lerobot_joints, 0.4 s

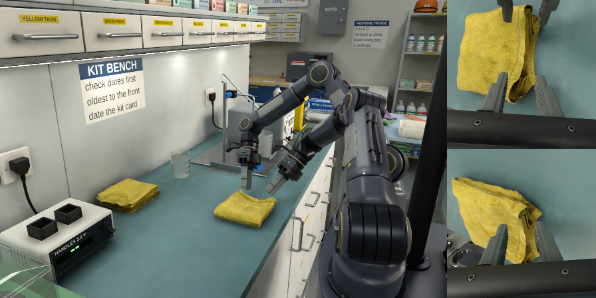R joints 8 42 -1 86 15 66 -20, 487 -164 49, -20 57 -80, 2 -81 -58, 34. L joints -77 78 -25 68 -25 75 64, 395 -169 50, 45 53 -72, 2 -81 -59, 34. Torso joints 528. Base. Camera 58 833 567, 44 -84 -33, -89 -46 1
{"right_j1.pos": 8.3, "right_j2.pos": 42.4, "right_j3.pos": -0.7, "right_j4.pos": 85.6, "right_j5.pos": 14.9, "right_j6.pos": 66.4, "right_j7.pos": -19.6, "right_grip.pos": 31, "left_j1.pos": -77.1, "left_j2.pos": 77.7, "left_j3.pos": -25.4, "left_j4.pos": 67.6, "left_j5.pos": -24.5, "left_j6.pos": 75.3, "left_j7.pos": 64.3, "left_grip.pos": 31, "t1.pos": 528.3, "forward.pos": 0.0, "left.pos": 0.0, "turn_left.pos": 0.0}

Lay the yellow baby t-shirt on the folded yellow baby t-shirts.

{"right_j1.pos": 8.7, "right_j2.pos": 39.9, "right_j3.pos": -2.6, "right_j4.pos": 83.8, "right_j5.pos": 12.2, "right_j6.pos": 70.1, "right_j7.pos": -19.1, "right_grip.pos": 31, "left_j1.pos": -76.8, "left_j2.pos": 74.6, "left_j3.pos": -23.6, "left_j4.pos": 68.2, "left_j5.pos": -25.8, "left_j6.pos": 72.7, "left_j7.pos": 66.8, "left_grip.pos": 34, "t1.pos": 528.3, "forward.pos": 0.0, "left.pos": 0.0, "turn_left.pos": 0.0}
